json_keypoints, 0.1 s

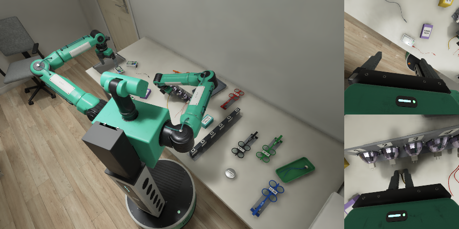R 567 86 45, 30 -14 -94, -40 -92 1, 16. L 462 466 332, 0 0 -100, 0 -100 0, 110. Camera -370 -512 1170, 52 35 -78, 41 -90 -13
{"right": {"points": [530.5, 102.2, 158.7, 573.9, 102.3, 45.4, 559.8, 69.5, 45.5]}, "left": {"points": [462.2, 466.5, 451.6, 462.4, 401.3, 331.7, 462.0, 531.3, 331.6]}}

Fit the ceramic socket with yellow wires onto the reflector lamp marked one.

{"right": {"points": [547.9, 146.8, 158.4, 588.6, 140.1, 45.3, 580.7, 121.7, 45.3]}, "left": {"points": [462.3, 467.0, 451.3, 462.5, 401.8, 331.5, 462.2, 531.8, 331.2]}}
